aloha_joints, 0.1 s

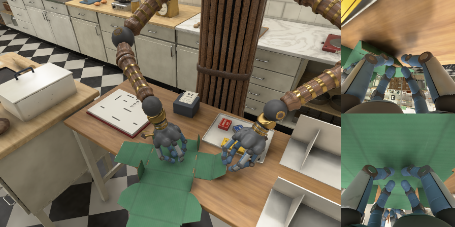R joints 29 62 -101 75 80 -57 -101, 710 -3 28, 0 37 -93, -83 51 20, 31, tips 0 -26 180, 25 -1 179, 0 24 179, -25 0 179. L joints 60 77 -124 102 55 -29 -17, 690 236 69, 41 -37 -84, -11 89 -44, 30, tips 0 25 179, 22 -7 177, 0 -25 179, -25 0 179. Torso joints 518. Base. Camera 1333 276 863, -69 -33 -65, -41 91 -3
[1.041, 1.337, -2.161, 1.782, 0.962, -0.509, -0.297, 0.15, 0.000, 0.025, 0.179, 0.022, -0.007, 0.177, 0.000, -0.025, 0.179, -0.025, 0.000, 0.179, 0.513, 1.076, -1.763, 1.312, 1.395, -0.990, -1.759, 0.16, 0.000, -0.026, 0.180, 0.025, -0.001, 0.179, 0.000, 0.024, 0.179, -0.025, 0.000, 0.179, 0.518, 0.000, 0.000, 0.000]

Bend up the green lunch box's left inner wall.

[1.021, 1.324, -2.126, 1.800, 0.939, -0.548, -0.258, 0.16, 0.000, 0.024, 0.179, 0.033, -0.020, 0.181, 0.000, -0.026, 0.179, -0.025, 0.000, 0.179, 0.509, 1.062, -1.764, 1.295, 1.402, -0.981, -1.777, 0.18, 0.000, -0.029, 0.181, 0.042, 0.000, 0.186, 0.000, 0.025, 0.179, -0.026, 0.000, 0.179, 0.517, 0.000, 0.000, -0.001]
